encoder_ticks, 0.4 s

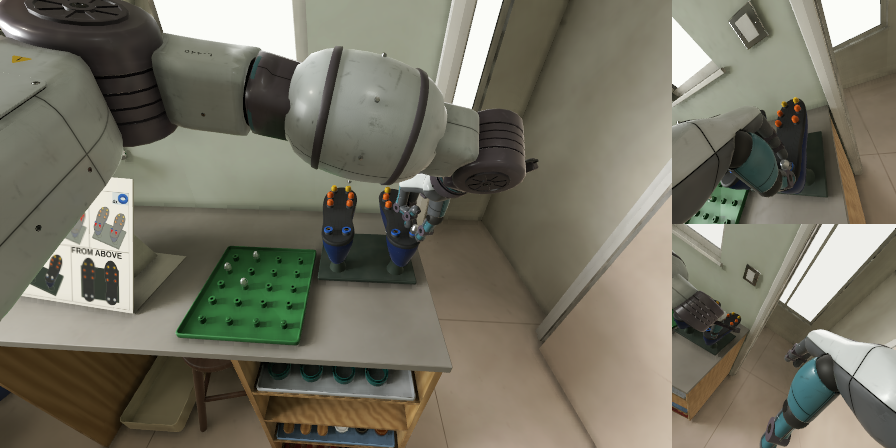R joints 106 82 -18 124 -85 110 -142, 468 -433 469, 0 0 -100, 100 0 0, 119, tips 21 -14 152, 30 130 154, 6 130 155. L joints 139 10 -103 103 68 -94 118, 708 -142 175, 6 1 -100, -90 -43 -6, 10, tips 22 -36 154, 24 -80 155, 9 -54 93. Torso joints 368. Base. Head 3 36. Camera 243 4 514, 81 4 -59, 5 -100 0
3250,2983,1847,3458,1087,3295,437,119,21,-14,152,30,130,154,6,130,155,3626,2159,875,3220,2819,973,3393,10,22,-36,154,24,-80,155,9,-54,93,368,0,0,2048,2082,2457

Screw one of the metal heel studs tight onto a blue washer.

3253,2979,1846,3458,1086,3298,439,119,21,-14,152,30,130,154,6,130,155,3672,2055,813,3090,3014,864,3640,10,22,-37,154,23,-80,155,9,-55,93,368,0,0,2048,2083,2457
